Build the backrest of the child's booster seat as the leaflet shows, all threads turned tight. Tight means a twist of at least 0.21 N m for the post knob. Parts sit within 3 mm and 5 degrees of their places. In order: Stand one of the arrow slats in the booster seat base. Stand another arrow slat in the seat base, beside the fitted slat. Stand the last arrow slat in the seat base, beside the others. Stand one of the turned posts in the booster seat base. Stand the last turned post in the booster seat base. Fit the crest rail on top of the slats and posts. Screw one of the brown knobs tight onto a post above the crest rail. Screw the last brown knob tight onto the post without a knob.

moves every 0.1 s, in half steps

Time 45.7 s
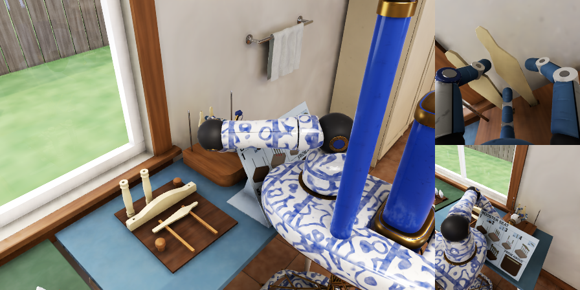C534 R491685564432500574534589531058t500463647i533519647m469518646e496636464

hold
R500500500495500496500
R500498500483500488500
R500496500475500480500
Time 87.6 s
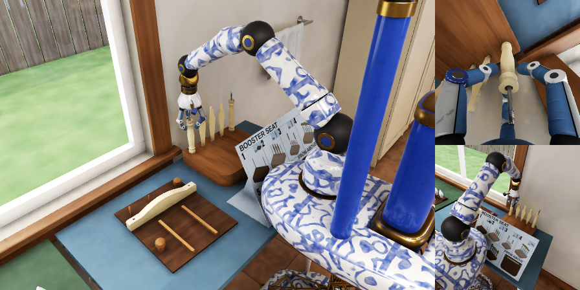C534 R470673546494600507404493527039t500472646i524514646m477514646e529575493

Rt500490500i509505500
hold
Rt500498500
R500494500
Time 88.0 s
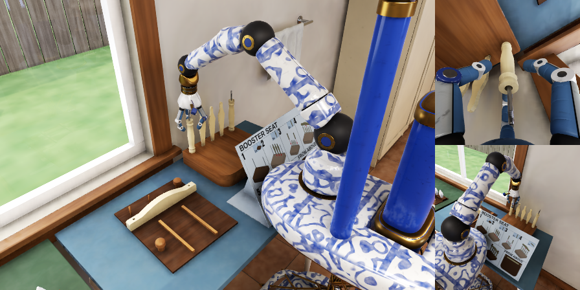C534 R470672546494600507404493527054t500465646i530518646m469517647e529575493

R500474500
R500448500
R501424498
R497412497500502500500
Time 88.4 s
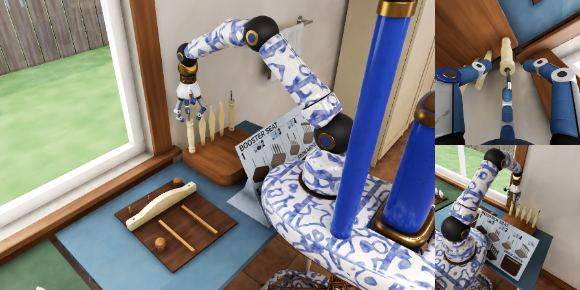C534 R470659546494600507404492527054t500464647i530518646m469517647e531572491

R483420481498508499500
R471442462497514497500
R460484441497518497500
R456522427496518499500
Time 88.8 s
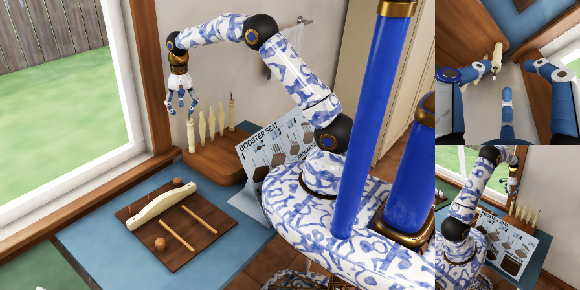C534 R463651536496600506408494538054t500464647i530518646m469517647e530569486

R461544420498518499500e469504461
R467552420498516499500
R473554420498516499500
R479558422496516499500
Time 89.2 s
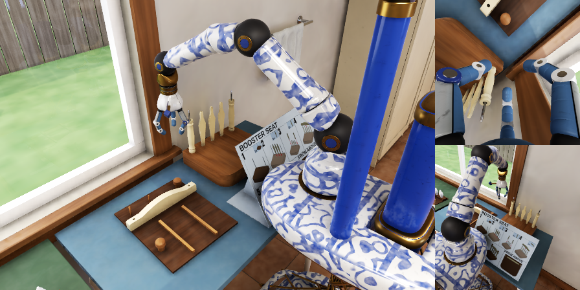C534 R456663518498600505413496549055t500464647i530518646m469517647e523570478

R482558421496516499500
R484558420498516499500
R484558420498516499500
R482558421498516499500
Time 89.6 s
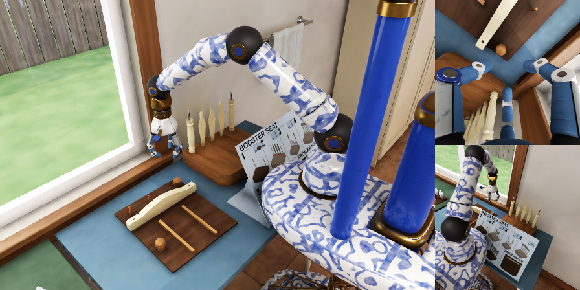C534 R452676500499600503420497560055t500464647i530518646m469517647e518573471

R479558422496516499500
R479556422496516499500
R478552426497516501500
R480548431497514501500
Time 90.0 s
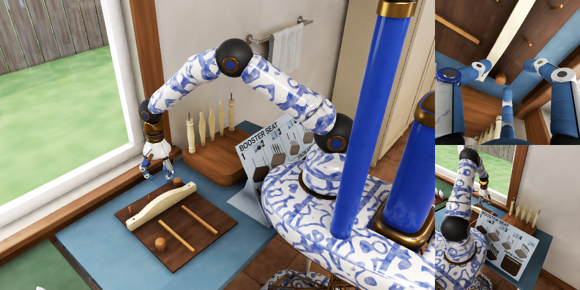C534 R447688484500600501428499569055t500464647i530518646m469517647e511579464

R485538448497510501500
R491526465498506499500
R496512482500504500500
hold
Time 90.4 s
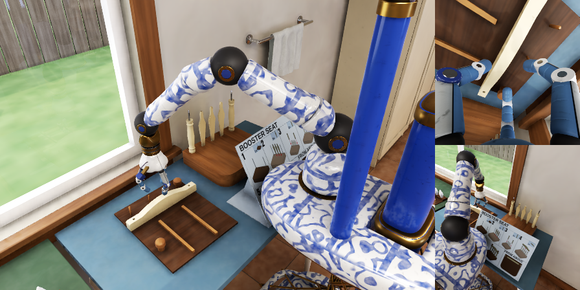C534 R445693477500600500431500573055t500464647i530518646m469517647e508582460

hold
hold
hold
hold
R506518502t500498500i502501500m498502500
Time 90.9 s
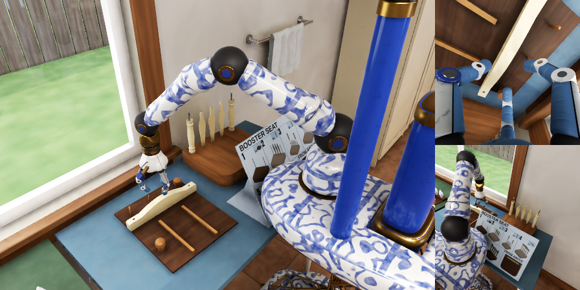C534 R445693477500600500431500573055t500464647i530518646m469517647e508582460

R511538504
R508548503t500498500i502501500
R504548501
R502540501
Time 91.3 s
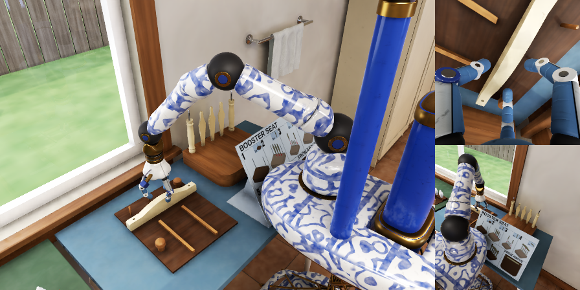C534 R447703477500600500431500573059t500462647i532519647m467519647e505587461

R502532501
R500516500
hold
R500500500
hold
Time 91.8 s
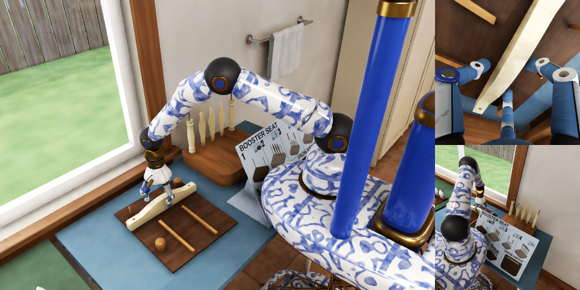C534 R447707478500600500431500573059t500462647i532519647m467519647e504590461

Rt500503500i498499500m503498500
Rt500509500i493496500m508495500
Rt500512500i490494500m511494500
Rt500512500i490494500m511494500
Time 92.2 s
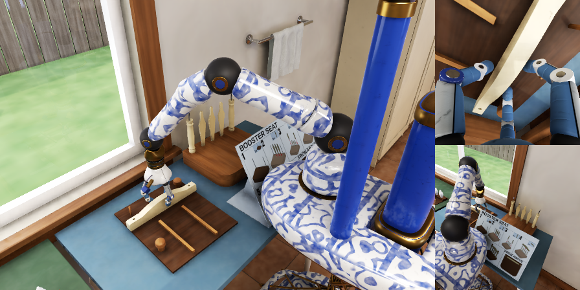C534 R447707478500600500431500573045t500470647i527516647m473515647e504590461

Ri490494500m507496500
Rt500504499i495497499m506496498
Rt500508497i491494496m511493495
Rt500513494i487491493m515490492
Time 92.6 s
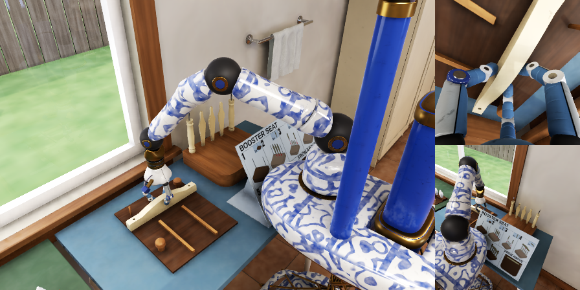C534 R447707478500600500431500573030t500476647i519512646m481512646e504590461

R500496500t500514494i488491493
R500476500t500516493i491491495m509491495
R500456500i495492497m505490497
R503452499t500515494i497491497m503490497
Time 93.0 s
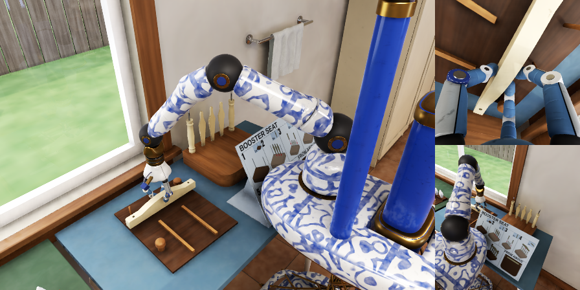C534 R447703478500600500431500573022t500476646i513511644m488511644e506587461

R500460500m503489497
R500476500
Ri498490497m502488497
hold
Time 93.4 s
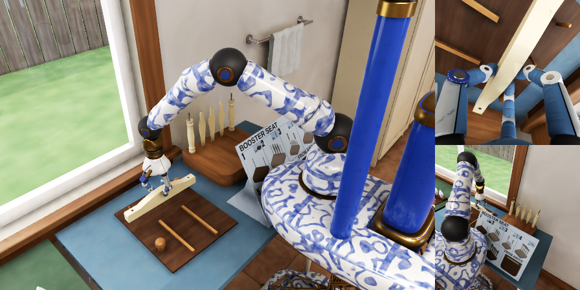C534 R447697477500600500431500573022t500475647i513510644m487510644e507583460

hold
R503474510t500516493i499490498m501488497
R509450522
R520438544498500499500
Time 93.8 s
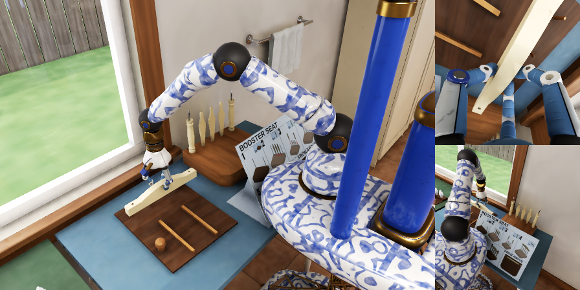C534 R449690481500600500431500572022t500475647i513510644m487510644e510580461

R527434561t500517493i500490498m500488497
R532436571
R536440577499500497500i501489498
R538442577
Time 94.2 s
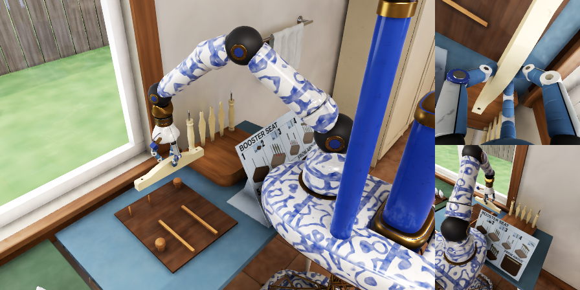C534 R456677497501600499431501572022t500475647i514509644m487509644e517572468

R540444578
R540446578
R540446578
R541444576499500497500
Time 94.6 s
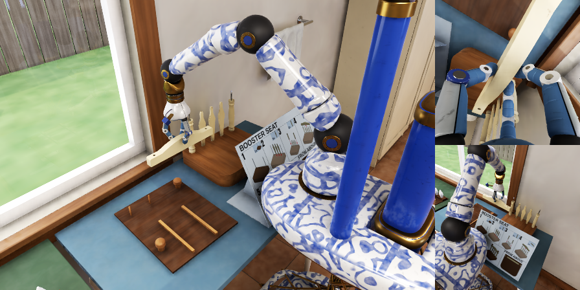C534 R465665514501600499431501572022t500475647i514509644m487509644e525567475

R541442576
R538442577
R536442577
R534444578
